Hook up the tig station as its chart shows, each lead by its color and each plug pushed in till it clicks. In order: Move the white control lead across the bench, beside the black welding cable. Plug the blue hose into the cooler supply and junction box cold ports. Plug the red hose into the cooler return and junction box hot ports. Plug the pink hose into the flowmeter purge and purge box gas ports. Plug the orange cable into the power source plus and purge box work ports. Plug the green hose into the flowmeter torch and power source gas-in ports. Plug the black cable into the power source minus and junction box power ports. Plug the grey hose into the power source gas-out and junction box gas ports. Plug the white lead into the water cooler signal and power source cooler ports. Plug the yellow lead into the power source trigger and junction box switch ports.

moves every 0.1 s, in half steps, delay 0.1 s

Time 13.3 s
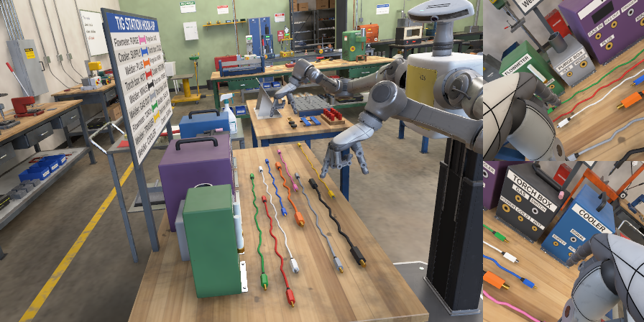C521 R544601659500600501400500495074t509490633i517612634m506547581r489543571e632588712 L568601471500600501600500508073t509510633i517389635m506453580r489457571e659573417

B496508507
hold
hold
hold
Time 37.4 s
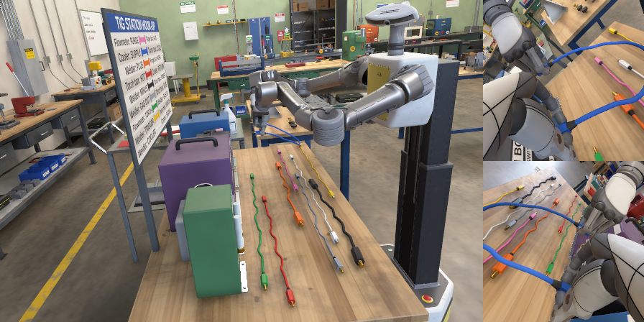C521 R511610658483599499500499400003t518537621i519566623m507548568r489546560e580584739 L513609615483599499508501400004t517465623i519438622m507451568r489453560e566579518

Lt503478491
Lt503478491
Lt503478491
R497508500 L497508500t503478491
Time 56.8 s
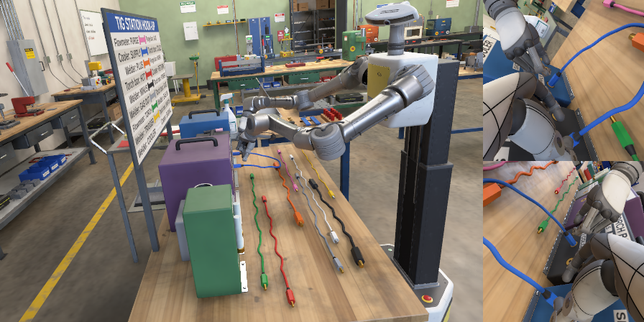C521 R489635660458591498495496400014t516530622i518572624m507548575r489544565e581601731 L492636617463593498514504401014t516471622i518428623m507452575r489456567e568594527

R554420499496518493500m500500504r500500505 L551418499503482494500r500501503
R551424496495522494500r500500503 L548422490504478493500
R544436494495524494500 L542432472506474495500r500500501
R531450490495526491500 L536450450506472495500
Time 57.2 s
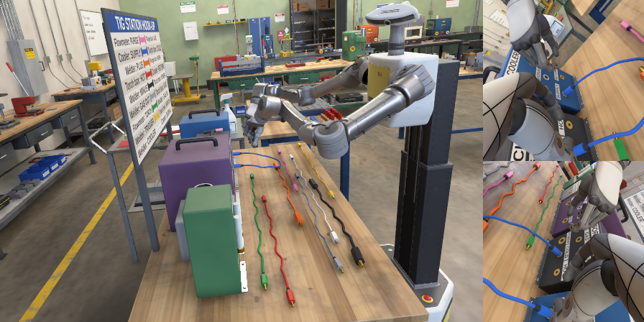C521 R501618660462592502477492403015t516529622i518573624m507547580r489544571e587596739 L503618615466594496531507405015t516471622i518427624m507453580r489457571e570591519

R520468484495528491500 L525468427504472493500
R511486479493530493500 L516486409506470492500
R505496479493532493500 L510496397506468492500
R502498479495532491500 L508500391506468495500
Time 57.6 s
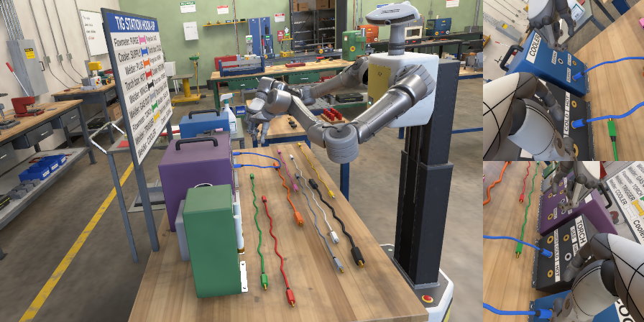C521 R503614657468594504458490410015t516529622i518573624m507547580r489544571e586597738 L507614600471596494549509413015t516471622i518427624m507453580r489457571e574591510

R502498479495530491500 L508500391506468495500
R502498479495530494500 L508500391506468492500
R502498479495532494500 L509500393506468492500
R502500479493532493500 L509500393504466493500
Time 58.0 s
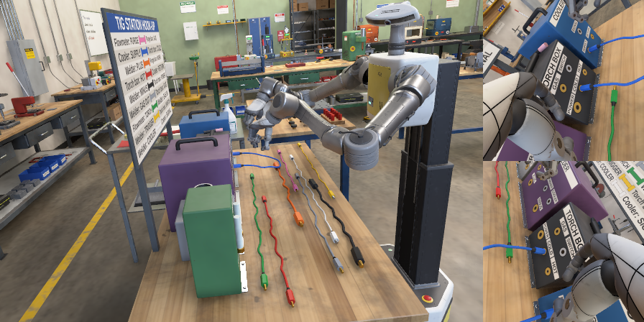C521 R504614652476597507435489425015t516529622i518573624m507547580r489544571e582602731 L509614573479597492571510430015t516471622i518427624m507453580r489457571e588592492

R503500480495532494500 L508500394504466493500
R503500480496532493500 L508500394506468495500
R501500480495530491500 L508500394506468495500
R501498480493530493500 L509500393504468493500e548480458
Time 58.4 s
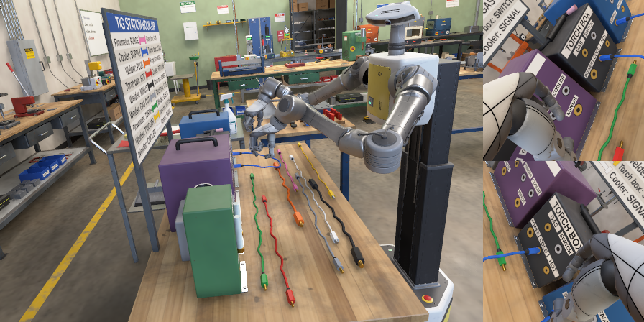C521 R504614648483598507419490443015t516529622i518573624m507547580r489544571e579606723 L510614550485599493586509451015t516471622i518427624m507453580r489457571e600591482

R502500482495532494500 L508500394504468493500
R503500483495532494500 L508500394506468495500
R502498482496532493500 L508500394506468495500
R502500482495532491500 L509498396504468493500
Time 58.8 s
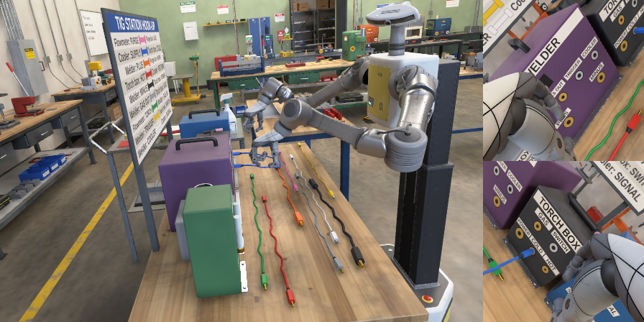C521 R504615644489599505408492462015t516529622i518573624m507547580r489544571e577608717 L511615529491599495595507470015t516471622i518427624m507453580r489457571e609587475

R501500483493530493500 L508498394504468493500
R502500484495530494500 L509500396506468495500
R502500484496530493500 L509498401504470496500
R502500487496526493500 L508498413503474494500
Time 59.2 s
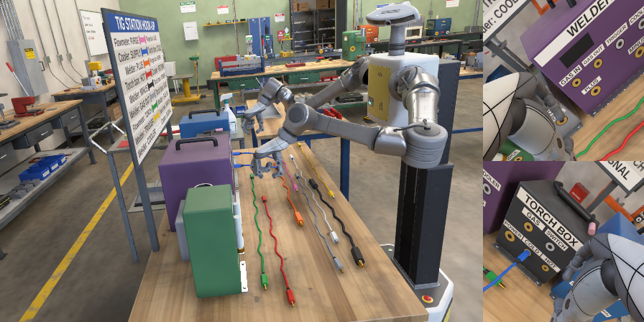C521 R504615640496600502401496484015t516529622i518573624m507547580r489544571e573610709 L512615506497600498600503494015t516471622i518427624m507453580r489457571e618583469

R502498490496520496500 L506498431502478496500
R503500494497514497500 L504498455500484497500
R501498499499510499500 L504498475501490499500
L505498490500496500500
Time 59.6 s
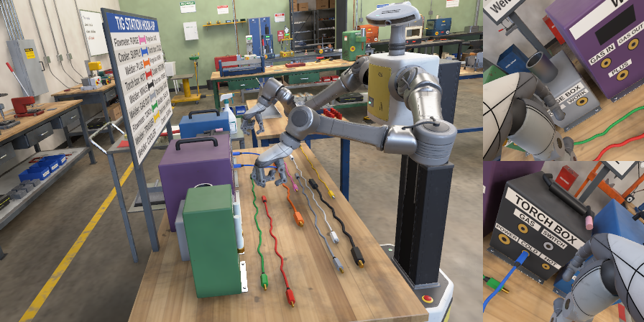C521 R504615637500600500400500499015t516529622i518573624m507547580r489544571e571611702 L513615492500600501600500509015t516471622i518427624m507453580r489457571e622580467

hold
L503496503
hold
hold
hold
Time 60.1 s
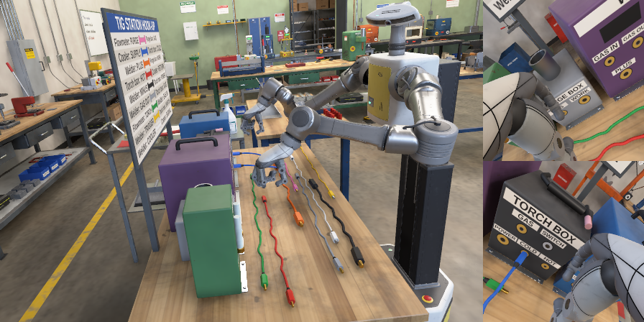C521 R504615637500600500400500500015t516529622i518573624m507547580r489544571e571611701 L513615491500600500600500509015t516471622i518427624m507453580r489457571e623580467

R503500506 L503498506
L501498507
hold
hold
hold
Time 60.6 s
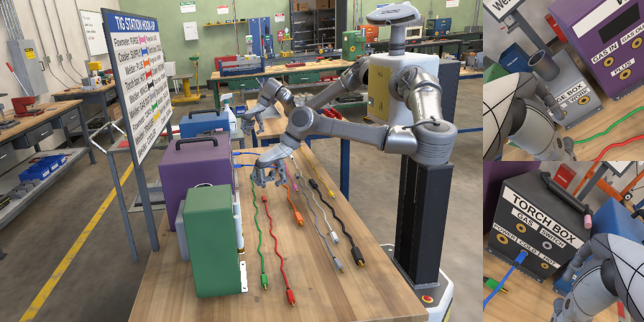C521 R504615638500600500400500500015t516529622i518573624m507547580r489544571e571611702 L513615492500600500600500509015t516471622i518427624m507453580r489457571e622580467

B500502500
B499508500
B498518500
B497529500
B497538501
